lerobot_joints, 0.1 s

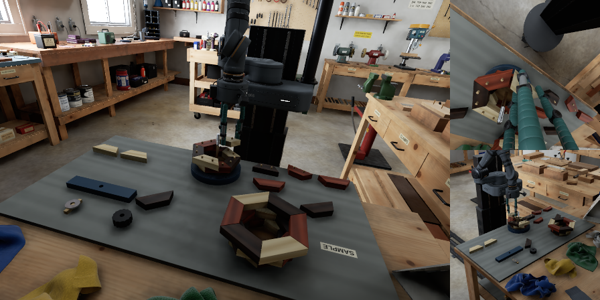R joints 95 -115 30 126 -7 27 109, 330 -54 108, 1 0 -100, -99 11 -1, 52. Torso joints 853. Base. Camera 1058 161 459, -85 -26 -47, -33 94 8
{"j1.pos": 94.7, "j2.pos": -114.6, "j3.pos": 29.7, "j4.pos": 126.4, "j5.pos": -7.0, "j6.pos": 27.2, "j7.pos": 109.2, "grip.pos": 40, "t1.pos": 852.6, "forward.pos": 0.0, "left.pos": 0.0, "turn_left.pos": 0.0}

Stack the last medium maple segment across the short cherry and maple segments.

{"j1.pos": 94.4, "j2.pos": -114.2, "j3.pos": 30.0, "j4.pos": 125.9, "j5.pos": -7.0, "j6.pos": 27.4, "j7.pos": 108.9, "grip.pos": 33, "t1.pos": 852.6, "forward.pos": 0.0, "left.pos": 0.0, "turn_left.pos": 0.0}
